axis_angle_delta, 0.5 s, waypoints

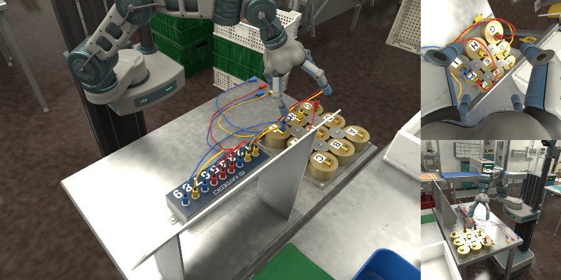R 617 238 189, 32 38 -87, 92 9 38, 150, tips 0 -84 157, 84 0 157, 0 85 157, -84 0 157. Base. Camera 1009 -427 717, -53 46 -71, 66 75 -1

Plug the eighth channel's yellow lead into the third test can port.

position: -3.4 4.6 0.9; rotation: -0.18 -0.40 0.90 57.5; gripper: 15.0; thumb: 0.0 0.0 0.0; index: 0.0 0.0 0.0; middle: 0.0 0.0 0.0; ring: 0.0 0.0 0.0
base: 0.0 0.0 0.0
